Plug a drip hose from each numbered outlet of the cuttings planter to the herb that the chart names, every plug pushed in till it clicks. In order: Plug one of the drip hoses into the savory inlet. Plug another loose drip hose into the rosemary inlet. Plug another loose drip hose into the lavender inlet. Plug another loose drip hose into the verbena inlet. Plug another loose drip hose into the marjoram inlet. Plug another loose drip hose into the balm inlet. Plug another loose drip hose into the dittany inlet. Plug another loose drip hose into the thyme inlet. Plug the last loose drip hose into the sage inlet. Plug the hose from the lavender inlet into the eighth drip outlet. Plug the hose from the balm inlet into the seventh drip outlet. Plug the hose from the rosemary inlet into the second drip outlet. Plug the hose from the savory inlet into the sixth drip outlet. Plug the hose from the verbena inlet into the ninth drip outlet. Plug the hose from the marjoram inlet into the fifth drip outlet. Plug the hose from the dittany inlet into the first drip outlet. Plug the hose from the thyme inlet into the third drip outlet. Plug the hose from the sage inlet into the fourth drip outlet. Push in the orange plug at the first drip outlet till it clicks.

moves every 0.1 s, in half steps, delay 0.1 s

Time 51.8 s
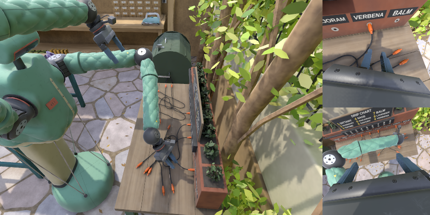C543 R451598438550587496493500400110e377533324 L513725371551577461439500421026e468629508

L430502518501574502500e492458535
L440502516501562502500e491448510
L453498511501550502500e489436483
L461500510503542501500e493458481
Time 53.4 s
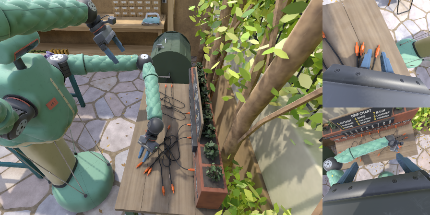C543 R451598438550587496493500400110e377533324 L468728381460581457427500568026e466654525

hold
hold
L496512500498500501500
L494528496
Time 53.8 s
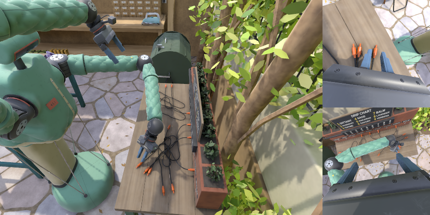C543 R451598438550586496493500400110e377533324 L468729381459581457428500569026e466655525

L491538493e500534483
L491538493498502501500e499532485
L492534495e499532485
L494526496e498526490
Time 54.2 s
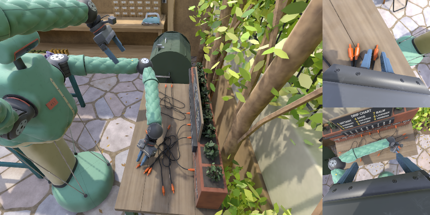C543 R452598438550587496493500400110e377533324 L466737380458580457429500570026e466660523

L495512498
hold
L498498501
L498498501500500500474
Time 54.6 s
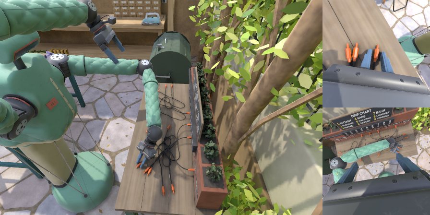C543 R451598438550586496493500400110e377533324 L466739379458580457429500570026e466661522

hold
hold
hold
hold
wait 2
